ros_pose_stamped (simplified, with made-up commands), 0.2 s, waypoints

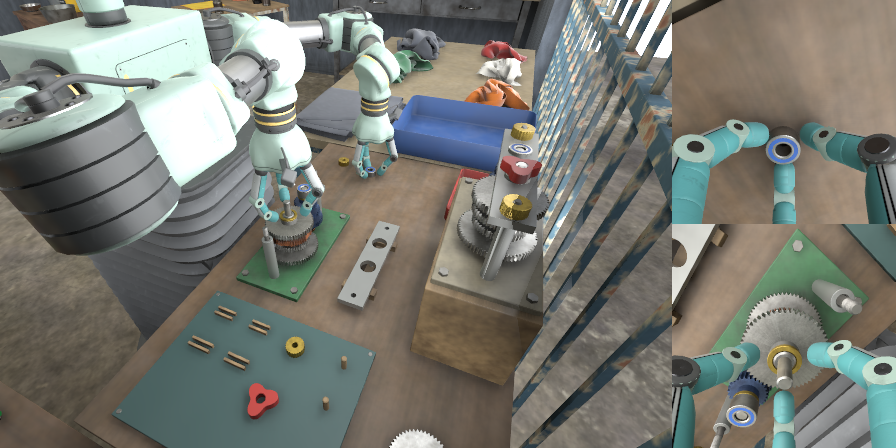R 359 -58 118, 0 0 -100, -99 -12 0, 44, tips 0 -30 146, 26 15 146, -26 15 146. L 414 256 16, 0 0 -100, 99 12 0, 30, tips 0 23 146, 20 -11 146, -20 -11 146. Base. Camera 620 -465 494, -29 69 -66, 93 37 -2
right_pose: {position: {x: 0.3593, y: -0.0581, z: 0.1178}, orientation: {x: 0.749, y: -0.663, z: 0.000, w: 0.000}}
right_gripper: {position: 0.0440}
right_thumb: {thumb_x: 0.0000, thumb_y: -0.0301, thumb_z: 0.1462}
right_index: {index_x: 0.0258, index_y: 0.0148, index_z: 0.1464}
right_middle: {middle_x: -0.0261, middle_y: 0.0151, middle_z: 0.1462}
left_pose: {position: {x: 0.4141, y: 0.2562, z: 0.0162}, orientation: {x: 0.662, y: 0.750, z: -0.001, w: 0.001}}
left_gripper: {position: 0.0299}
left_thumb: {thumb_x: 0.0000, thumb_y: 0.0233, thumb_z: 0.1462}
left_index: {index_x: 0.0198, index_y: -0.0111, index_z: 0.1460}
left_middle: {middle_x: -0.0200, middle_y: -0.0112, middle_z: 0.1462}
base: {forward: 0.0000, left: 0.0000, turn_left: 0.000}

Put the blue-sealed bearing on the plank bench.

right_pose: {position: {x: 0.3585, y: -0.0583, z: 0.1077}, orientation: {x: 0.748, y: -0.663, z: 0.000, w: -0.001}}
right_gripper: {position: 0.0442}
right_thumb: {thumb_x: 0.0000, thumb_y: -0.0293, thumb_z: 0.1461}
right_index: {index_x: 0.0252, index_y: 0.0147, index_z: 0.1463}
right_middle: {middle_x: -0.0262, middle_y: 0.0151, middle_z: 0.1461}
left_pose: {position: {x: 0.4142, y: 0.2560, z: 0.0277}, orientation: {x: 0.662, y: 0.750, z: -0.001, w: 0.001}}
left_gripper: {position: 0.0406}
left_thumb: {thumb_x: 0.0000, thumb_y: 0.0279, thumb_z: 0.1461}
left_index: {index_x: 0.0241, index_y: -0.0135, index_z: 0.1460}
left_middle: {middle_x: -0.0251, middle_y: -0.0136, middle_z: 0.1461}
base: {forward: 0.0000, left: 0.0002, turn_left: 0.000}
